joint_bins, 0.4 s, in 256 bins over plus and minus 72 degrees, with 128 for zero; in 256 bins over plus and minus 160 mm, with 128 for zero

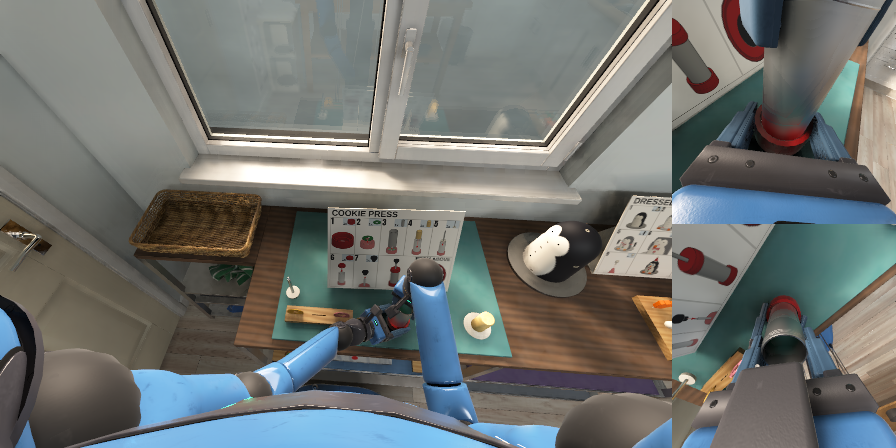R joints -7 -7 111 0 -104 43, 389 -178 135, 0 0 -100, -58 -81 0, 54. L joints -43 3 53 115 -23 55, 389 -178 31, 39 -84 -37, -91 -43 0, 71. Torso joints 816. Base. Camera 103 5 932, 58 4 -81, 7 -100 0

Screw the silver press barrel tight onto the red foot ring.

128 128 128 128 128 219 120 128 128 128 128 128 128 165 128 128 128 128
